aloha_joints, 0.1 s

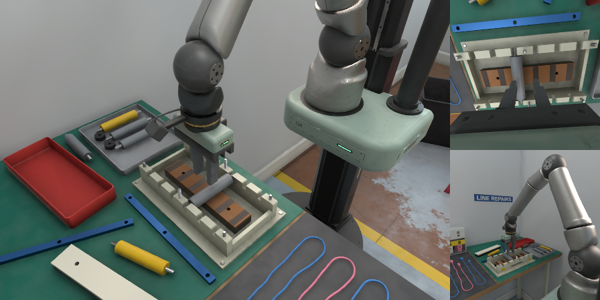R joints 10 23 13 115 -8 42 8, 490 9 79, 0 -1 -100, 1 -100 1, 30. Torso joints 461. Base. Camera 786 392 539, -52 -57 -64, -73 68 -1
[0.172, 0.409, 0.232, 2.015, -0.145, 0.735, 0.134, 0.27, 0.461, 0.000, 0.000, 0.000]

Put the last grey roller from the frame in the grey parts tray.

[0.146, 0.411, 0.238, 2.013, -0.142, 0.736, 0.163, 0.27, 0.461, 0.000, 0.000, 0.000]
